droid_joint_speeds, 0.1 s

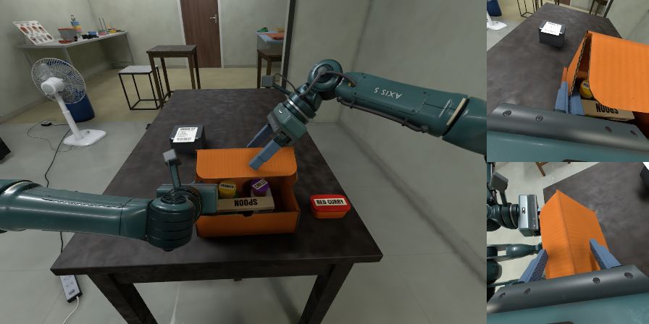R joints 96 35 -89 80 -51 70 -45, 520 -52 201, -9 67 -74, 99 -2 -15, 80. L joints 85 33 -102 125 -164 87 98, 507 83 123, 88 -2 -47, -3 -100 -2, 2. Torso joints 245. Base. Head -3 36. Camera 117 -5 469, 81 -4 -58, -6 -100 0

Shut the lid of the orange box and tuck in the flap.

[-0.42, 0.11, 0.19, -0.44, 0.46, 0.20, -0.36, 0.27, 0.00, -0.01, 0.00, -0.01, 0.00, 0.00, 0.00, 1.00, 0.000, 0.000, 0.000, 0.00, 0.00, 0.00]
